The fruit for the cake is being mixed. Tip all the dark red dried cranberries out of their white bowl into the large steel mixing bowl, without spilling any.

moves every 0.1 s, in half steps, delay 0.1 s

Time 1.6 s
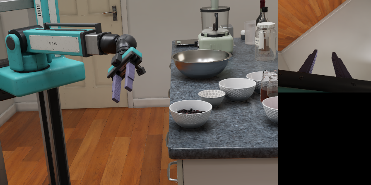C517 R482598558495540408567433467050e466572636

R558512555521506467500
R557512557521508467500
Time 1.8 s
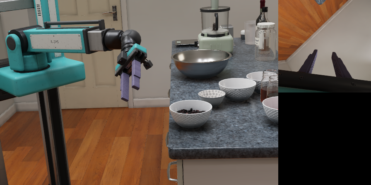C517 R490599565499548412555427459050e471567640

R555514559522508469500
R557512560522506469500
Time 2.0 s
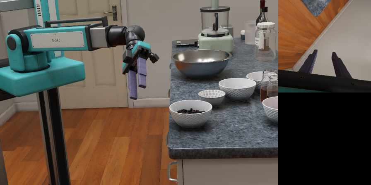C517 R496601571502555416545425452050e474565643

R555514561525506469500
R555514564526508471500
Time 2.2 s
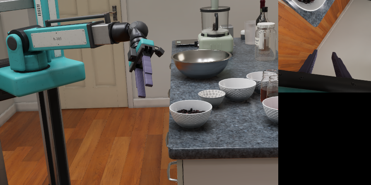C517 R502602578507561421535424444050e477562646

R553514565527508473500
R553516568527506473500
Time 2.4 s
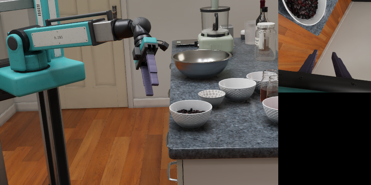C517 R507603583510566425527426438050e478561647

R549518570528506474500
R549516570529508476500
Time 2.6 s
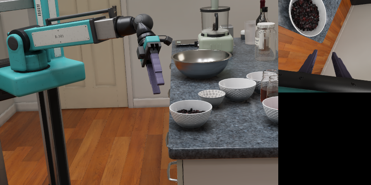C517 R513606592516573434517432429050e481558650

R549516573532508476500
R547518577533506478500
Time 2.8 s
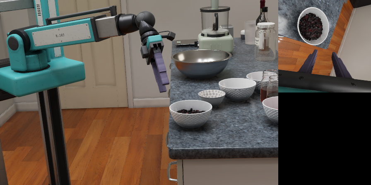C517 R518607598519577439510437423050e482557651

R545518578532506479500
R544518580533506481500
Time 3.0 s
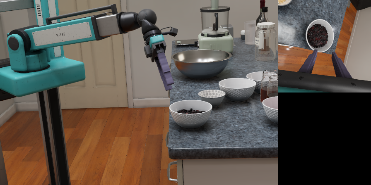C517 R524609608526583450502448415050e484555654

R539516573533504483500
R531514562528504487500
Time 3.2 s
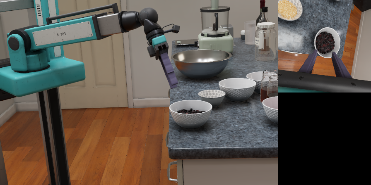C517 R528611616530586460497458409050e485555655

R523510548520502490500
R514508532514500495500
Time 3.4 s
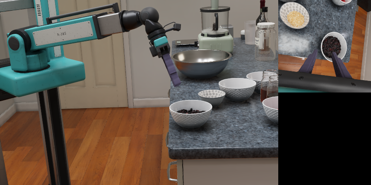C517 R531612621533588466495466406050e485555656

R507504517508500497500
hold
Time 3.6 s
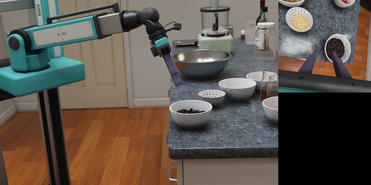C517 R532613623534589468494469405050e486555656

hold
hold
R504508495
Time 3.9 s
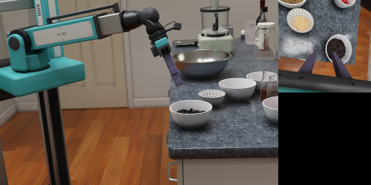C517 R532613624534589469494469405050e485555656

R509516488
R517530480501500502500
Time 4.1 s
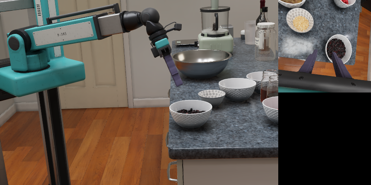C517 R532614623534589469494469405050e486556655

R524542472
R525548474
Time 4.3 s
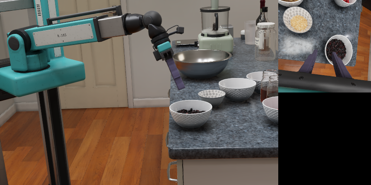C517 R534617621534589469494469405050e488557654

R522548479
R517542485
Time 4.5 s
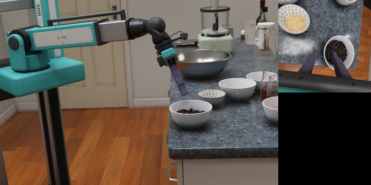C517 R537624617534589469494469405050e492564650

R513536488
R512528489
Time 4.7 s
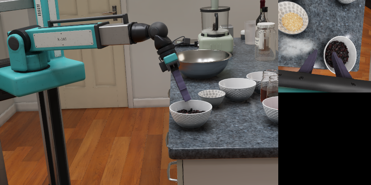C517 R538627616534589469494469405050e493566649

R508524491
R505516494
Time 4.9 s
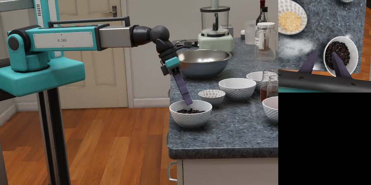C517 R540630615533589469494469405050e494568648

R505510496
hold
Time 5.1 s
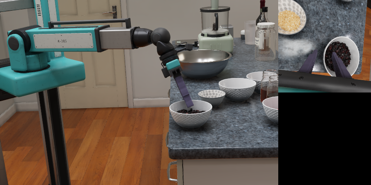C517 R540632615534589469494469405050e494570648

hold
hold
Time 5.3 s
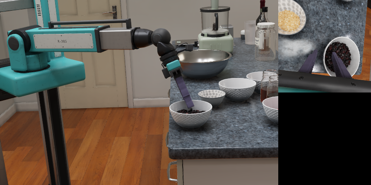C517 R540632615534589469494469405050e495571647

R500500500500500500460
R500500500500500500460
R500500500500500500460
R500500500500500500460
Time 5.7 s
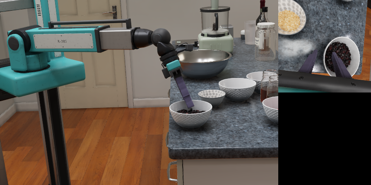C517 R540632615534589469494469405036e495571648

R500500500500500500475
hold
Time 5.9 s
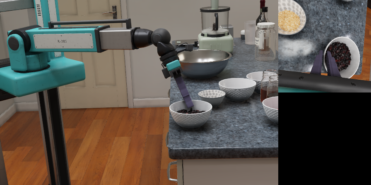C517 R540632615534589469494469405010e495571648

hold
hold
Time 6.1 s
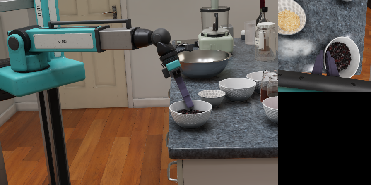C517 R540632615534589469494469405005e495571648

hold
hold
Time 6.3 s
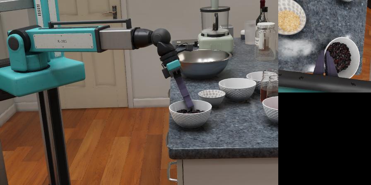C517 R540632615534589469494469405005e495571648

R498498501
R498494501
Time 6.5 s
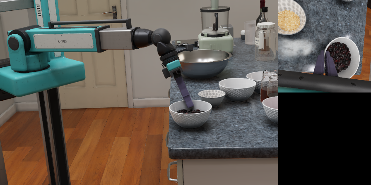C517 R540632615534589469495469405005e495570648

R498484501
R499472498
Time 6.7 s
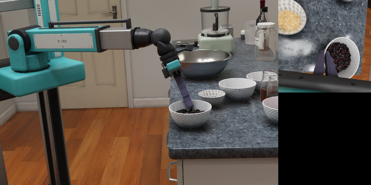C517 R540632615533589470494470405005e495570647

R500454497
R500434500
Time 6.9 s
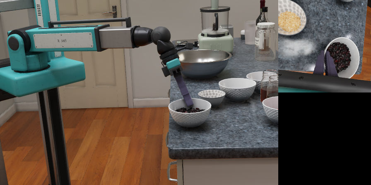C517 R540630615533590470494471405005e495568647

R500424500
R500422500
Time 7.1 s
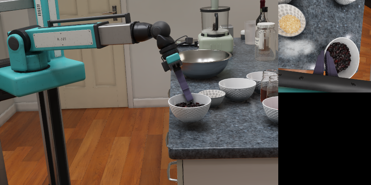C517 R540624615533590470494471405005e495563647

R500434500
R500454500
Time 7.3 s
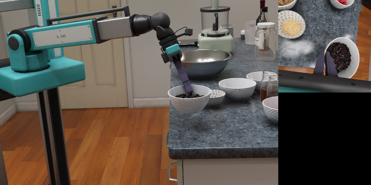C517 R540614615533589470494471405005e495554647

R499474498
hold
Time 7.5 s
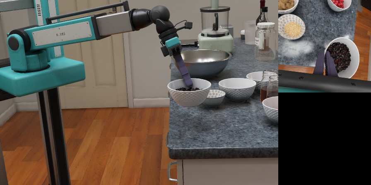C517 R540610615533589470494470405005e495551647

hold
R500496500
